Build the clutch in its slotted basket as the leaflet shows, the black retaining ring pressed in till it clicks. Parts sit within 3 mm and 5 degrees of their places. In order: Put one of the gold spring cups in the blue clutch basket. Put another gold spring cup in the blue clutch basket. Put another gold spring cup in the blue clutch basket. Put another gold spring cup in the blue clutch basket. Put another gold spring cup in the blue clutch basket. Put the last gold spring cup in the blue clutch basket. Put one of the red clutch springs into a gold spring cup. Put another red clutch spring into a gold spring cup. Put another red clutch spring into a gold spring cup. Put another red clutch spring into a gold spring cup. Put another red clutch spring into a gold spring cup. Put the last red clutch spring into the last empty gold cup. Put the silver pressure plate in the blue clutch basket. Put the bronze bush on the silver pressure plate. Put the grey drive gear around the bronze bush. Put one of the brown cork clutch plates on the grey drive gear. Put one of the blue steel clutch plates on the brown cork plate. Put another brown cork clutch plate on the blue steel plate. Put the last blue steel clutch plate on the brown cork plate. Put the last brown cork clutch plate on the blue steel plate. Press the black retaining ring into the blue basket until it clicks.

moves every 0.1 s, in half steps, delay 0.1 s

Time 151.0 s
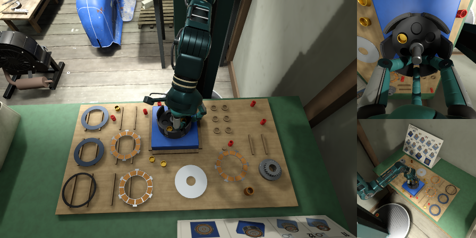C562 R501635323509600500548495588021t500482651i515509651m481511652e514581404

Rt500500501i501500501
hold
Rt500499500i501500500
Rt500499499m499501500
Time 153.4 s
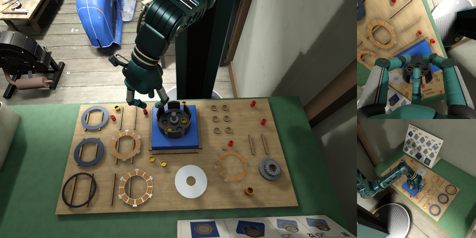C562 R473622332501600498588500548029t500477652i520511652m480512652e513581400

R428514521499538508500
R424516523499538506500
R422518523501538506500
R418526524501538506500
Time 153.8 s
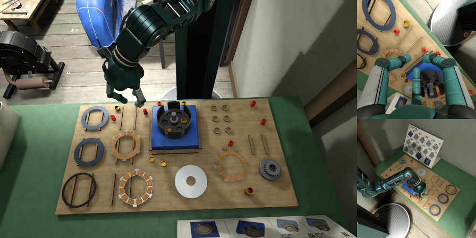C562 R458625337496600498597505523029t500477652i520511652m480512652e511581397

R418536524501536506500
R430552522501526506500
R446562517500516504500
R469560512500508502500
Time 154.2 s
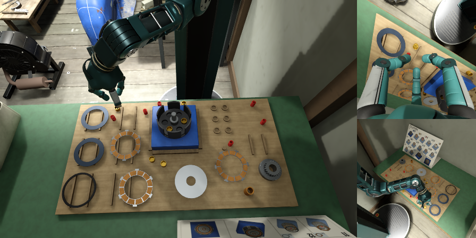C562 R443631341493600500600507500029t500477652i520511652m480512652e506581392

R486546504
R498526500
R502510500
hold
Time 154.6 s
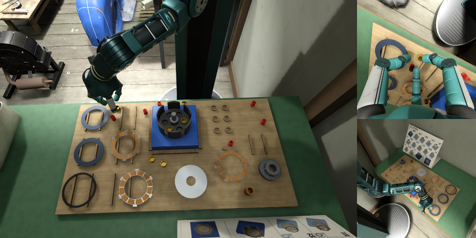C562 R437642343492600501600508495029t500477652i520511652m480512652e504580391

hold
R500514500t500502500i499499500m501499500
R500528502t500506498i493496497m507496497
R500530502t500501500i499500500m501499500
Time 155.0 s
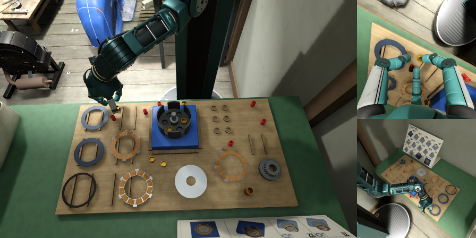C562 R437643344491600500600509495029t500477652i520511652m480511652e504580391

R500524500t500507497i491495496m508495496
R500514500t500498501i503502502m497501502
hold
hold
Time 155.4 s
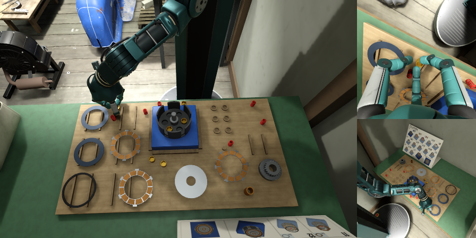C562 R437648344492600501600509495018t500482651i515509650m485509650e504580390

Ri500500499m500500499
Ri498499499m502499499
hold
Ri498499501m502499501
hold
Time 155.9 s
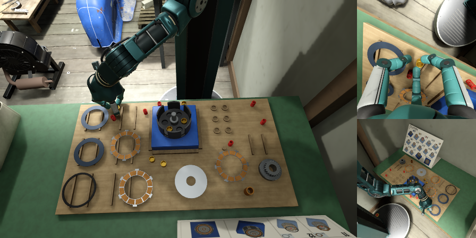C562 R437649344491600500600509495024t500479652i517510651m483510651e504580391

hold
hold
Ri498499499m502499499
Ri497498499m503498499
hold
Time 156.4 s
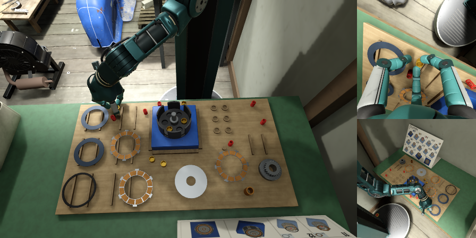C562 R437649344491600500600509495022t500479652i516509653m484509652e504580391

Ri497498498m503498499
hold
R500498500i497498498
R502480500
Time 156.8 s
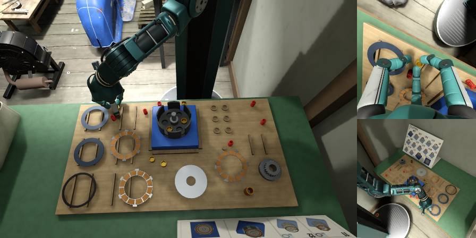C562 R437649344491600500600509495021t500479652i515509652m484509652e504580391

R506456497
R519436492
R534428484
R553432475500498500500
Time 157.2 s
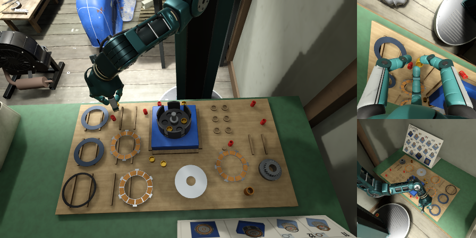C562 R440639343491600500599509495021t500479652i515509652m484509653e505580392

R569442468
R580456464502496500500
R586464459502494500500
R586470459500494498500
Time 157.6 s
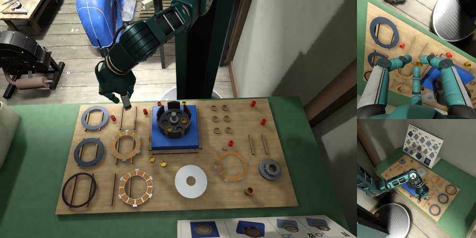C562 R454627336490600501600510498021t500479652i515509652m484509653e508581393

R586472459500496498500
R586472457500496498500
R584476460500496500500
R572500465500496498500
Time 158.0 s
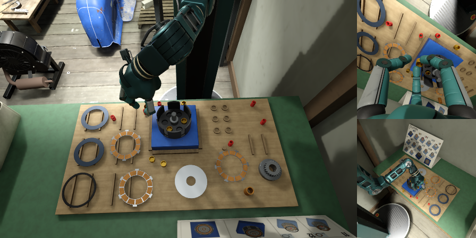C562 R472621327490600500600510501021t500479652i515509652m484509653e510581390

R555524473
R531538486
R509536495
R500524500
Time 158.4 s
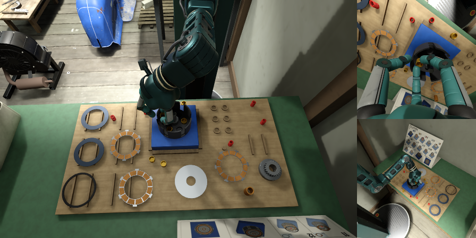C562 R482626322491600500600509502021t500479652i515509652m484509653e512580387

hold
hold
hold
R500510502
R500522502
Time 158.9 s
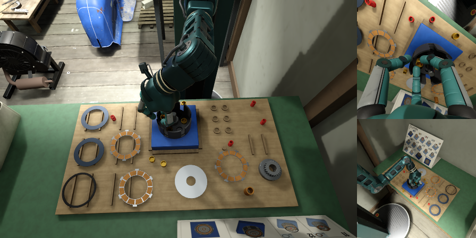C562 R482628322491600500600509502021t500479652i515509652m484509653e512580388

R502526502
R502522500
R500518500
R500514500
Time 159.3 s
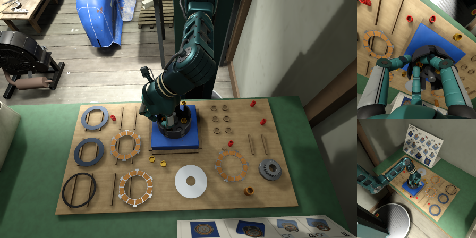C562 R482633323491600500600509502021t500479652i515509652m484509653e512580389

hold
R500502500
hold
hold
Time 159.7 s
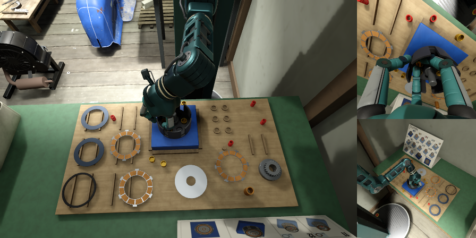C562 R482635323491600500600509502021t500479652i515509652m484509653e512580389

Ri500500501m500500499
Ri500500501m501500500
Rt500499500i501500500m499500500
Rt500498500i501501499m499501500
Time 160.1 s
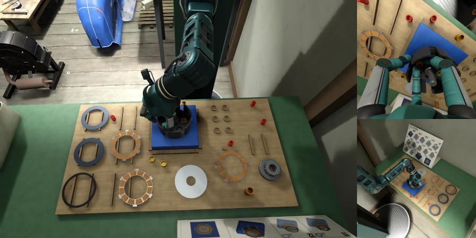C562 R482635323491600500600509502022t500479652i516509653m484509652e512580389

Rt500497500i502501499m498501500
Rt500499500
Ri502501500m497502500
Ri502501500
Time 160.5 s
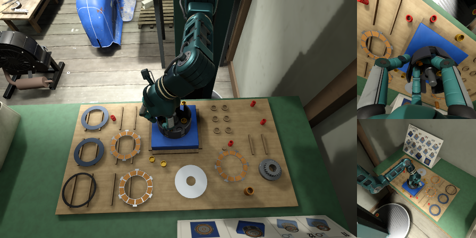C562 R482635323491600500600509502026t500476652i518510652m482510653e512580389

hold
R500498500
R500496500
R500494500i502501501
R500482500i501501501
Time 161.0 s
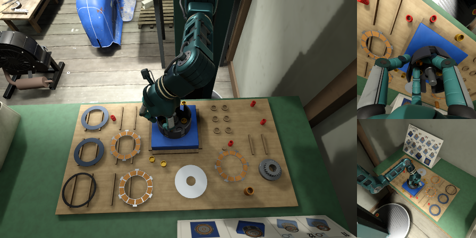C562 R482634323491600500600509502029t500477652i519511652m480511652e512580389

R500460500500502500500
R496442486498510498500
R490434463495520495500
R482452434493526493500
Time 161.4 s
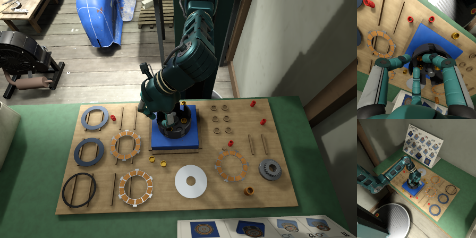C562 R482627322492600500600508499030t500477652i520512653m480511652e512580387

R475486410493530491500
R472522403493532491500
R473546409493534491500
R477564426493530493500
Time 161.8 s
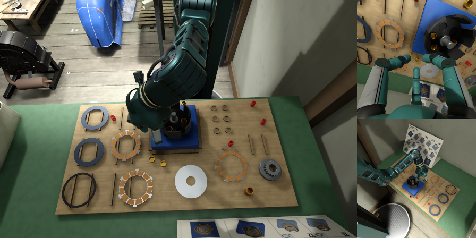C562 R477623306497600496598502479030t500477652i520512653m480511652e508575369

R484576452493522495500
R493574477496514497500
R499562492
R500540498
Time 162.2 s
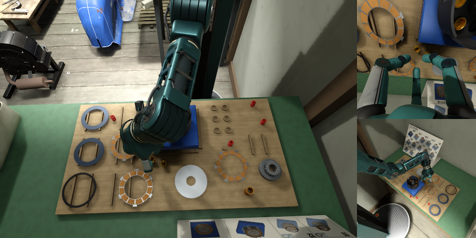C562 R474637294501600492593497462030t500477652i520512653m480512652e503567355

R500518500
hold
hold
R502516502i499499500
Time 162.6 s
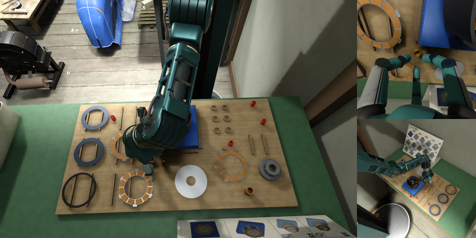C562 R474642294501600492592496462030t500477652i520512653m480512652e503566354

R502530502t500505498i492496497m507496497
R502532500t500502500i499499500m501499500
R500524498t500507498i491495496m509495497
R500514500t500499501i503502501m498501501
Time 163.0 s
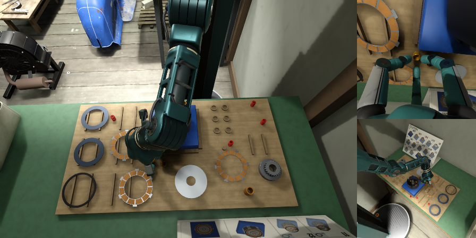C562 R474647294501600492592496462022t500480651i516509651m484510651e503565352

hold
Rt500497501
hold
Rt500503500i497498500
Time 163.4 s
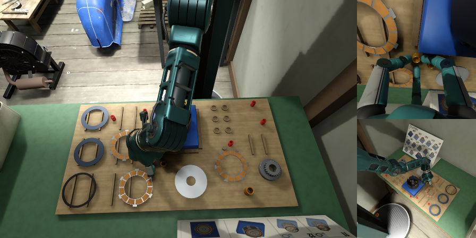C562 R474649294501600492592496462026t500479652i519511652m482510652e503564351

hold
Ri497498500
hold
Rt500502500i498499500
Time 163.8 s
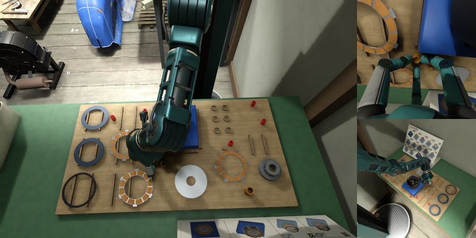C562 R474649294501600492592496462022t500481652i516509652m482510652e503564351

hold
Rt500503500i497498500
Rt500503500
Ri496498499
Rt500503499i496498498
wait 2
R500480500
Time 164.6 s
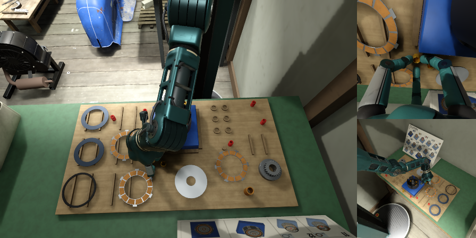C562 R474649294501600492592496462021t500483653i515509653m482510652e503564351

R498456502500498500500
R502434504500492500500
R507422509500484500500
R520416518500478500500
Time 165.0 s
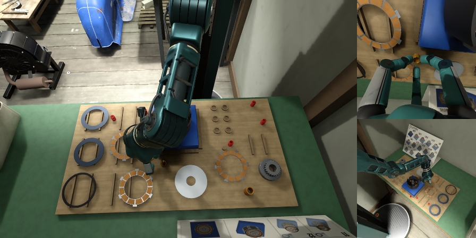C562 R474641294501600492593496464021t500483653i515509653m482510652e504567355

R534420530500474500500
R550434544500470500500
R561450555502470500500
R568466562502470498500
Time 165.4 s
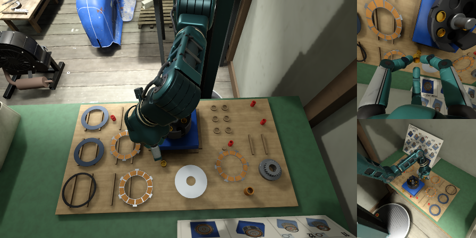C562 R480625300502600491598496481021t500483653i515509653m482510652e508574366

R568480560500474498500
R557508552500480498500
R543532539502486500500
R522542519502492500500
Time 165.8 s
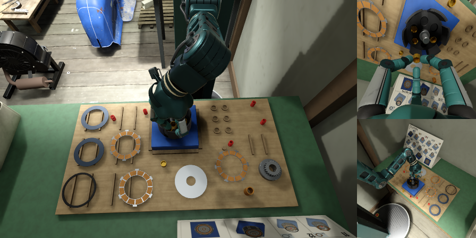C562 R494621312504600492600496499021t500483653i515509653m482510652e512579380

R509538505
R500522500
R500508500
hold
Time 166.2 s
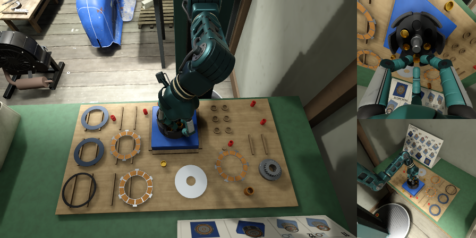C562 R497628314504600493600496503021t500483653i515509653m482510652e513580384

R500500500
R500502500
R500512500
R500520502
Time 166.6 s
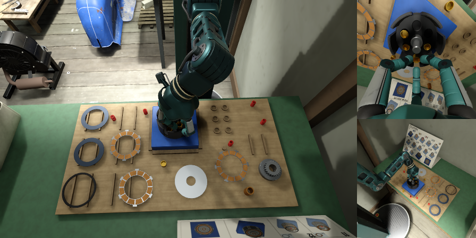C562 R497628314504600493600496502021t500483653i515509653m482510652e513580384

R498526502
R498524502
R500520502
R500514500
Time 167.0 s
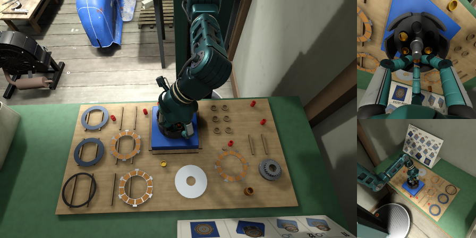C562 R497633315504600493600496502021t500483653i515509653m482510652e513580385

hold
hold
R500500500
hold
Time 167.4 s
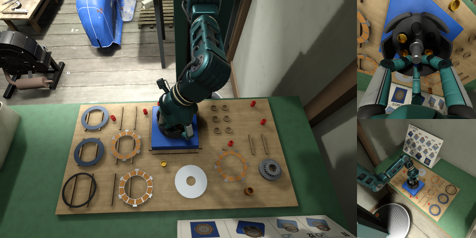C562 R497635315504600493600496503021t500483653i515509653m482510652e513580385

Rt500500499i500500499
Rt500500499i500500499
Rt500499500i501500500
Rm499501500
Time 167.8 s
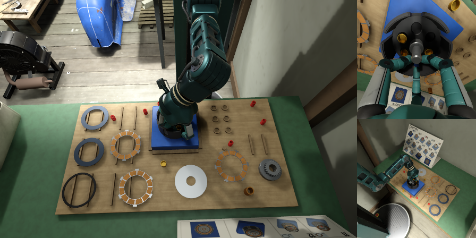C562 R497635315504600493600496502022t500482653i516509653m482510652e513580385

Rt500498500i501501500m498501500
Rt500497500i502501500m497502500
Rt500496500i503502500m496502500
Rt500496500i504502500m498501500
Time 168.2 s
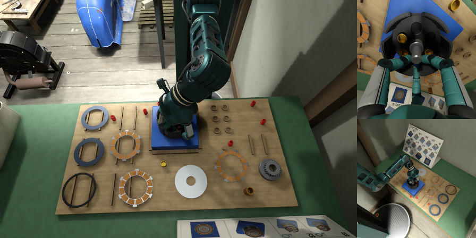C562 R497635315504600493600496502026t500479653i518510653m480512652e513580385

Rt500496500m501500500
Rt500496500m502499500
hold
Rt500496501
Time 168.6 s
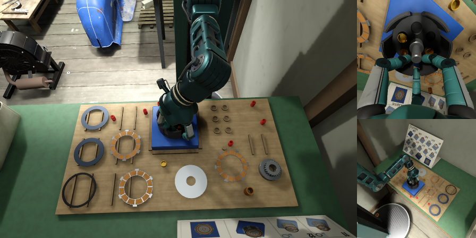C562 R497635315504600493600496503029t500477652i519511652m480512652e513580385

R500498500i503501500
R500496500t500496502i503502501
R500490500t500496502
R500474502
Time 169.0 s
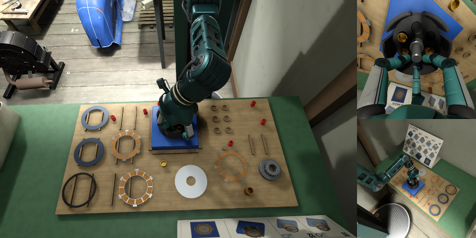C562 R497634315504600493600496503031t500476653i521512652m480512652e513580385

R498454498502504500500
R490438483506508499500t500502499i499499499
R479438462508512499500t500503499
R466468438510514499500
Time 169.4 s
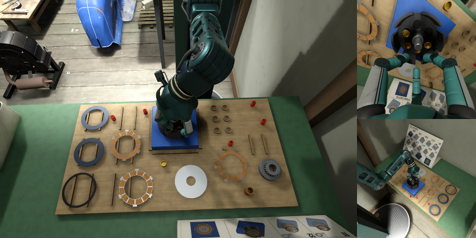C562 R495624313504600495600496499033t500474653i522513653m480511652e513579382

R456504423512516499500i499499500
R455538425512516501500
R462558436512516501500
R475572457510512499500
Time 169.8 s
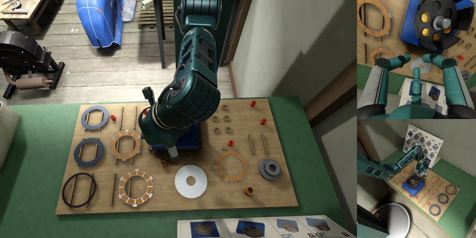C562 R487627299505600503599496487030t500476653i520512652m480511652e509572362

R487574475506510499500
R495564493
R500548498
R500528502
